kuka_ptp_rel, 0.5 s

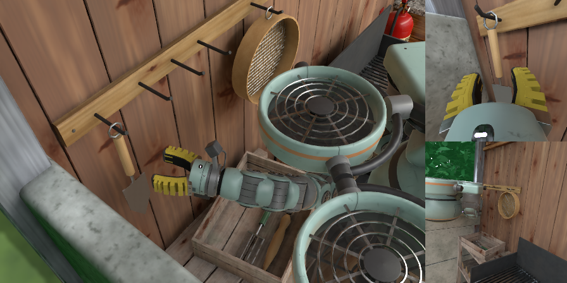R joints -93 23 -22 14 -85 -19 45, 113 587 574, 32 94 10, 95 -32 0, 50. Torso joints 741. Camera -413 483 1226, 67 -1 -74, -8 -99 -6

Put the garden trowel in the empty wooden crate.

PTP_REL {A1 0.71, A2 1.79, A3 3.54, A4 -2.60, A5 4.18, A6 0.98, A7 6.93}
GRIP(47.0)
